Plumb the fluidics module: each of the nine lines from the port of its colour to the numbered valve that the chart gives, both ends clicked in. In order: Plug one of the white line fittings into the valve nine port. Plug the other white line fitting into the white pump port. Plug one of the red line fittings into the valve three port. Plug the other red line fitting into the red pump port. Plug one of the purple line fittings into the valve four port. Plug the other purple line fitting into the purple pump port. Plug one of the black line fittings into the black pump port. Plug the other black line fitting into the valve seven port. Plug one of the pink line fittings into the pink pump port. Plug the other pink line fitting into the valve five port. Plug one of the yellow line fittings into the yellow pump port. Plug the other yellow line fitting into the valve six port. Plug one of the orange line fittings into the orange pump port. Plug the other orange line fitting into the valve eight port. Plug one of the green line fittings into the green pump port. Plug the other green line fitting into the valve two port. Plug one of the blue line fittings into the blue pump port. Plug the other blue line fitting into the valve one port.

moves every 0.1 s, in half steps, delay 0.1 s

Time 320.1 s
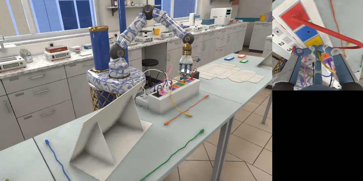C526 R578615535493598483471482406002t500491647i507505646m493507646e520511578

Rt500510495i489493493m510492493
Rt500511494i488492492m511491492
Rt500512494i487492492m512490492
Ri486491491m513490491
R500502500t500513493i485491490m514489490
R502504500t500514492i484490489m515489489
R502512500t500515492i483489488m516488488
R502518500t500515491i482489487m517488487
R500524500t500516491i481488486m518487487
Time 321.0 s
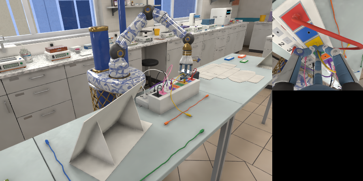C526 R578615535494598483471482406001t500492646i507505646m493507646e520511578

R500526498t500516490m519486486
R500518498t500517490i480487485m520485485
Rt500517490i479486484m520484484
Rt500517490i478486483m521484483
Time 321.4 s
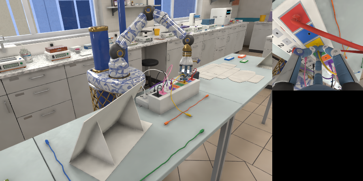C526 R578617535494598483471482406000t500494645i506505646m494508646e521512578

Rt500518489i477485482m522483482
R500514498
R500502498t500517490i479486483m521484484
R500492498i479486484m520484484
R500492498t500516491m520485485
Ri480487485
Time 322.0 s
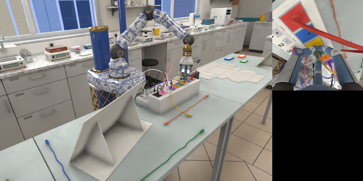C526 R578616535493598483471482406000t500493646i506505646m493507646e521512578

hold
Rm520486485
Rt500516491i482489486m518486486
Rt500503496i494496493m506493493
Rt500484500i513507499m488504499
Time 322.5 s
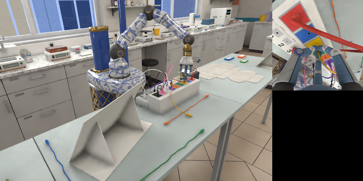C526 R578616535493598483471482406000t500493646i506504646m493507646e521512578

Rt500474501i523513501m477511501
Rt500474501i525514503m476513502
Rt500486500i515509501m484509501
Ri506503500m494503500
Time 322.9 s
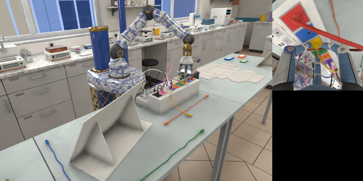C526 R578616535493598483471482406043t500469647i525514646m475515646e520511578

hold
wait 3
R501498504
R502496511
R504490519
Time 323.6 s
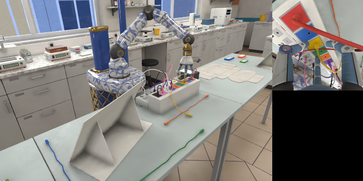C526 R578616535493598483471482406054t500465646i530517646m469518646e520511578

R507480526
R507464526
R506446522
R505424515
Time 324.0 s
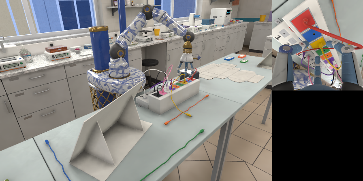C526 R580611540493598483471482406054t500465646i530517646m469518646e518510580

R502410509
R501400504
R500398500e473478494
R500408500
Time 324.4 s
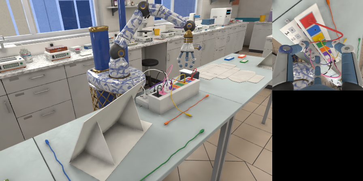C526 R580593542494598483471482406054t500465646i530517646m469518646e512504578

R500424500
R500446500
R500466500
hold
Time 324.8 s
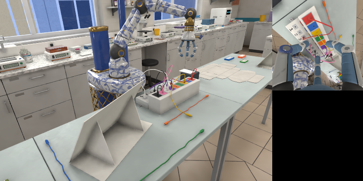C526 R580577542494598483471482406054t500465646i530517646m469518646e508501577

hold
hold
hold
B500499500
B499493500
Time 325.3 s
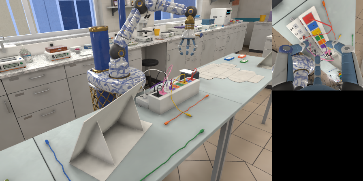C526 R581575542493598483471482406054t500465646i530517646m469518646e508501577

B496483500
B494472501
B492462501
B491455501
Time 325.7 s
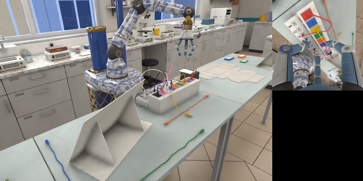C526 R575575539493598483471482406054t500465646i530517646m469518646e502501574

R498498498 B490450501
B489449501
B489449501
B490451501
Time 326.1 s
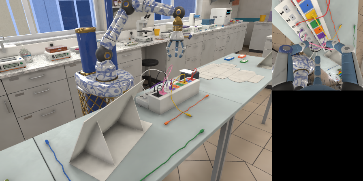C526 R557575529493598483471482406054t500465646i530517646m469518646e484501564

B491456501
B492464501
B494473501
B497483500
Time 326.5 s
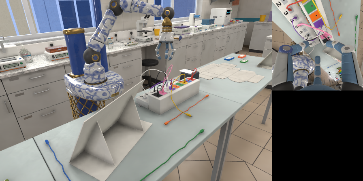C526 R540575521494598483471482406054t500465646i530517646m469518646e467501555

hold
hold
hold
hold
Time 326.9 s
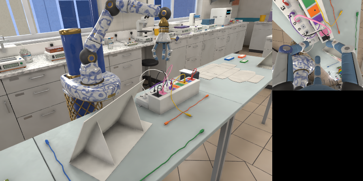C526 R537575518494598483471482406054t500465646i530517646m469518646e463501552

hold
hold
R503500495502490502500
R507502485504476503500
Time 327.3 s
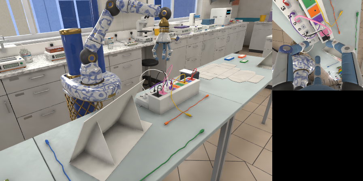C526 R537575519493598483471482406054t500465646i530517646m469518646e463501552

R514504472505456505500
R520506463507438507500
R526508454508420510500
R529508447510408512500
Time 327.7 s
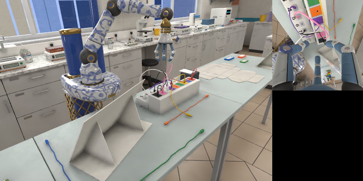C526 R539576514494599485501485401054t500465646i530517646m469518646e466502548

R532508445512404511500
R532510445513402509500
R530510445511402506500
R529512447509402506500
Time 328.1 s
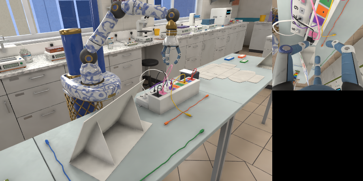C526 R546578503495599490564496424054t500465646i530517646m469518646e473505537

R529512447509402506500e532528453
R531516447509402504500
R529522449510402502500
R526528450510400502500
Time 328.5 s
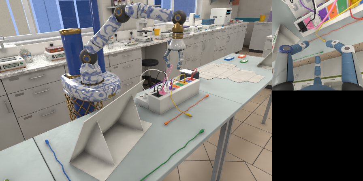C526 R552581491496600494599503484054t500465646i530517646m469518646e480511527

R524534454508400502500
R523540458508402500500
R520546463509402498500
R517550467509402496500
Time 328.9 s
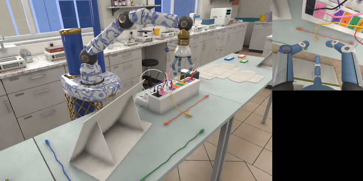C526 R557588482496600499584504553054t500465646i530517646m469518646e485519515

R516552473507402495500
R513554474507402495500
R511556478507402493500
R510560482508402491500
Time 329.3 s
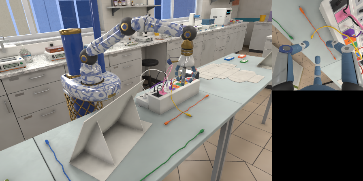C526 R561599476498600504529497596054t500465646i530517646m469518646e488527506

R508560483506402491500e507532475
R507562487506402491500
R504562489506402489500
R504562489505406487500
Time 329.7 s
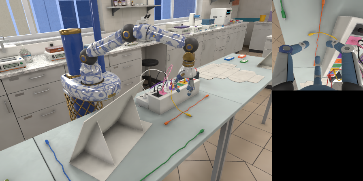C526 R562612473498600509458491591054t500465646i530517646m469518646e490535499

R502560492504424489500
R501558496504444493500e500534471
R498558498503454495500e487546444
R501564496501460494500e479562430
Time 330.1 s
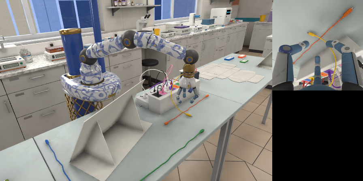C526 R563625471499599512416493553054t500465646i530517646m469518646e490542493

R502568492501468494500e477576434
R503560496501480494500e484562456
R503542496e494540478
R500522500
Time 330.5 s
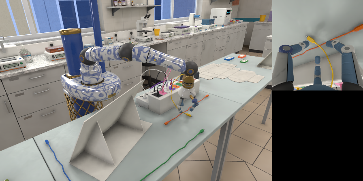C526 R563639470500599514405495532054t500465646i530517646m469518646e487556481

hold
hold
hold
hold
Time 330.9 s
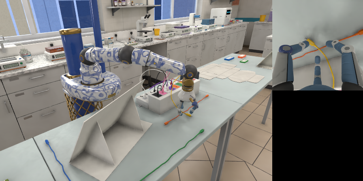C526 R563642470501599514405496531054t500465646i530517646m469518646e486558480

hold
Rt500488500i493496502m508495501
Rm507496502
Ri492496502m507496502
Rt500497500i490495499m509495500
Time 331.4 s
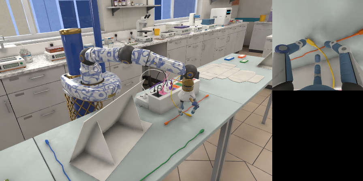C526 R563642470501599514405496531053t500455646i525514648m475514648e486558480

Ri489494498m511494498
Rm509495498
hold
hold
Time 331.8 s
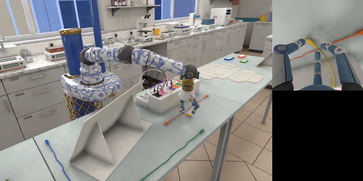C526 R563642470501599514405496531038t500453646i515509647m485509647e486558480

hold
R499508506500498500500
R498516510500496500500
R496520507
R497518504
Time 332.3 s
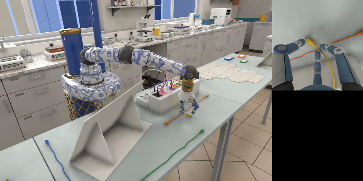C526 R563643471500599514405496530036t500453646i514508647m486508647e486558480

R500514502
R500512500
R500510500
R500508500
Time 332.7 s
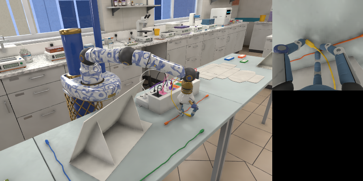C526 R563647472500599514405496530036t500453646i514508647m486508647e487560480

R500506500
hold
Rt500501501
hold
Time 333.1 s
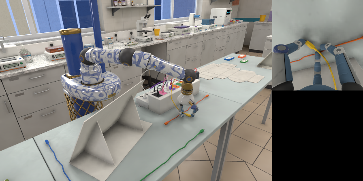C526 R563648472500599514405496530036t500453646i514508647m486508647e487561480

Ri493496500m507496500
hold
hold
Rt500500499
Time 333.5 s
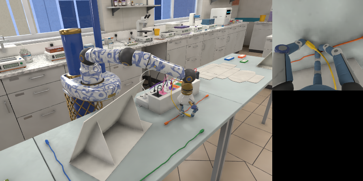C526 R563648472501599514405497530028t500453647i508505647m491505647e487561480

hold
Rt500500498
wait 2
Rt500501501
Rt500502502
Rt500502503
Rt500502503
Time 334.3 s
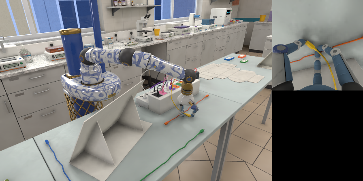C526 R563648472500599514405496530026t500454646i507504647m493504647e487561480

hold
R498502500500500498500t500501500
R496500499494502480500t500500498e463462462
R494498499487506463500t500495497
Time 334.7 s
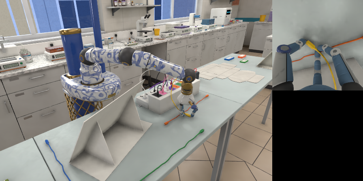C526 R563647472502599514405497530026t500454649i507504647m493504647e486560479

R492490500484508450500t500495497
R491486502485508446500t500498499
R493482505487506452500t500502501
R493482505490506461500
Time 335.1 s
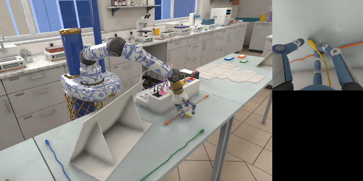C526 R563646471533594502411531532028t500450645i507504647m492504647e473543471

R495486503493504474500
hold
R500496500
hold
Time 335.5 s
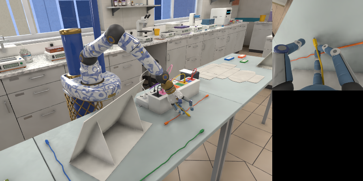C526 R562643472551586496419549533027t500453647i507504647m493504647e473531478

hold
R500500500
Rt500511500
Rt500504503
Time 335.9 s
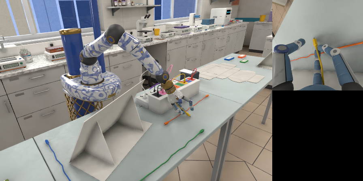C526 R562643472551586496419549533027t500453647i507504647m493504647e473531478

Rt500504503
Rt500505503
Rt500508501
Rt500510500
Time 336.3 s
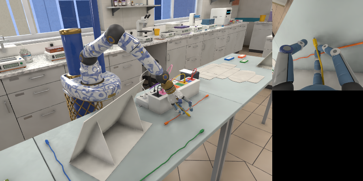C526 R562643472551586496419549533022t500460650i507504647m493504647e473531478

Rt500511499
Rt500511499
Rt500511499
Rt500511498
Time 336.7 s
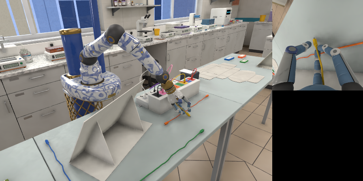C526 R562643472551586496419549533013t500473650i507504647m493504647e473531478

Rt500511498
Rt500508498
hold
Rt500504499
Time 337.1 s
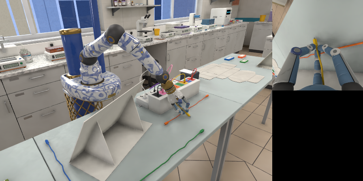C526 R562643472551586496419549533005t500486648i507504647m493504647e473531478

Rt500505498
R500496500t500506497i499498499
R500488500t500506496
R500476500504504501500t500506496i498496498
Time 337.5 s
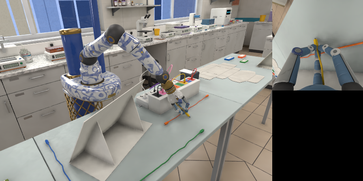C526 R562643472551586496419549533004t500488647i507505647m493505647e473531478

R500464500508510502500i498495498
R498448500513520505500t500504498i498494498
R499432504519532506500
R499414506527546510500
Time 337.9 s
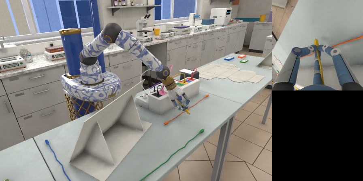C526 R562636472549587497421546541003t500489646i507505647m493505647e469529476

R496404507532558513500
R495396513534566515500
R492392519534568515500
R490392529532570515500
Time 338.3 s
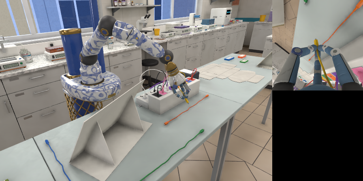C526 R561617473541591497443528577003t500489646i507505647m493504647e464520480

R487396532529572516500
R483398542527576518500
R477404551527576518500
R472412560523576515500
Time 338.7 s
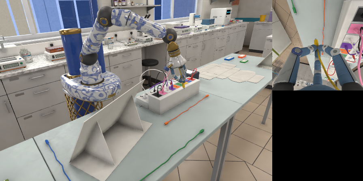C526 R558595480530596499488505599003t500489646i507505647m493504647e462510490

R468422569522576515500
R464434578520578514500
R460446586518578512500
R457460591517578508500
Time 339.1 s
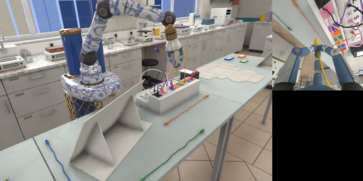C526 R551578494520598500543491590003t500489646i507505647m493504647e459502502

R454474595515576505500
R451486598516578503500
R452498596514576503500
R453518592512570502500
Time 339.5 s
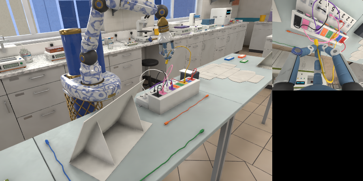C526 R542572514517599501584485551003t500489646i507505647m492504647e452494515

R458536585512562502500
R465550570510546502500
R473556554506530501500
R483550533504516501500
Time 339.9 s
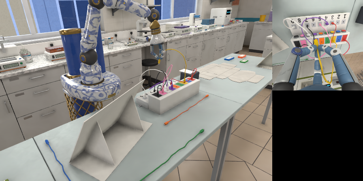C526 R533579532516599500598484509003t500489646i507505647m493504647e446491523

R492536517
R497520505
hold
hold
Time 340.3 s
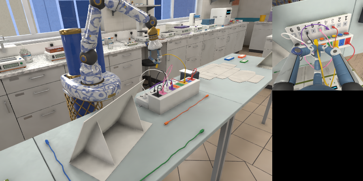C526 R531587537516599501599484501003t500489646i507505647m493504647e448491524

hold
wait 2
R500516500496500497500
R500536502493502494500
R501564504487502493500
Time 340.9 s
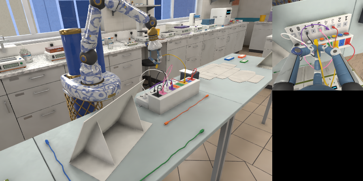C526 R531588537516599500599484502003t500489646i507505647m493504647e448491524

R499584504484502491500
R499598504482502490500
R500600502482502490500
R505592497486502491500
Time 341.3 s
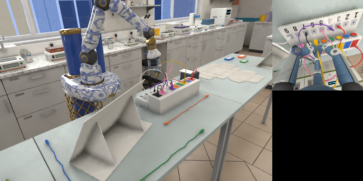C526 R531604537522597489598478502003t500489646i507505647m492504647e455494526

R507580493489502492500
R506558491
R506536493
R501518494
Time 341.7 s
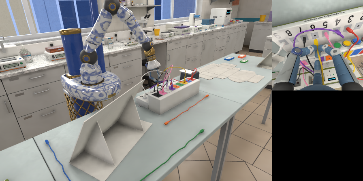C526 R532621536526595481596474503003t500489646i507504647m493504647e466499532

hold
hold
hold
R502504500
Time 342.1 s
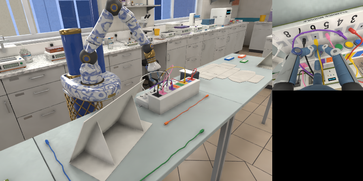C526 R532623535527595481596474503003t500489646i507504647m493504647e467500532

R502508502498500498500
R500512500
R500512498
R503514495
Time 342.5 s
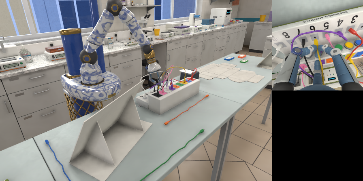C526 R533625536528594480596473504003t500489646i507504647m492504647e468501534

R506514493
R506512493
R504508493502500500500
R501508494509500506500
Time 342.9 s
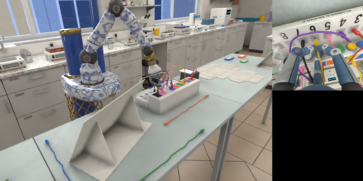C526 R534628534527594480596473504003t500489646i507504647m492504647e470502534

R500510498516498509500
R502512498520498512500
R500514500520498512500
R500510502514498509500
